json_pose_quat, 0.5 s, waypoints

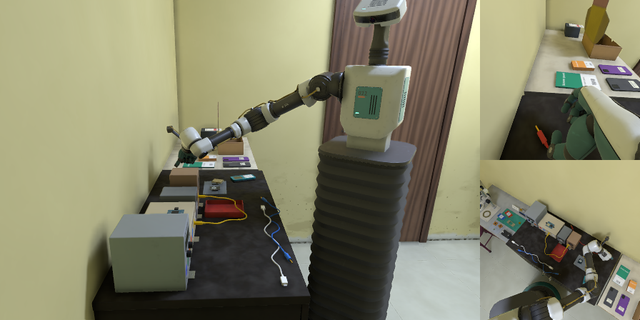R 213 -779 66, 15 -46 -88, -95 -32 0, 20, tips 17 23 107, 17 72 108, 7 43 74, -10 41 66, -21 39 60. Base. Camera 1254 248 538, -80 -53 -30, -55 83 1
{"arm": {"position": [0.213, -0.779, 0.066], "rotation": [0.146, 0.788, -0.564, 0.201], "gripper": 0.020, "thumb": [0.017, 0.023, 0.107], "index": [0.017, 0.072, 0.108], "middle": [0.007, 0.043, 0.074], "ring": [-0.010, 0.041, 0.066], "little": [-0.021, 0.039, 0.060]}, "base": [0.000, 0.000, 0.000]}

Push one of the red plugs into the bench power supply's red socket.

{"arm": {"position": [0.226, -0.785, 0.031], "rotation": [0.127, 0.831, -0.496, 0.217], "thumb": [0.016, 0.022, 0.107], "index": [0.016, 0.072, 0.108], "ring": [-0.010, 0.041, 0.065]}}
